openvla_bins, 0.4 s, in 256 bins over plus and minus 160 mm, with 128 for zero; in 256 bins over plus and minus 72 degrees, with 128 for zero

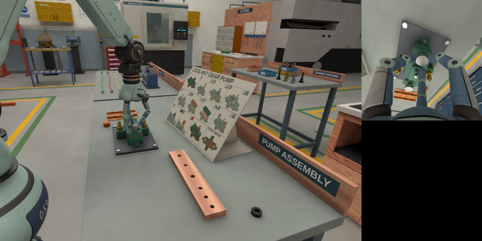R -175 5 786, -3 92 38, -98 4 -17, 33, tips 0 -25 147, 21 12 147, -21 13 147. Base. Camera 409, 2 -92 -38

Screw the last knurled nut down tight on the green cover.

128 131 129 129 85 110 60 128 128 128 128 128 128 128 128 128 128 128 128
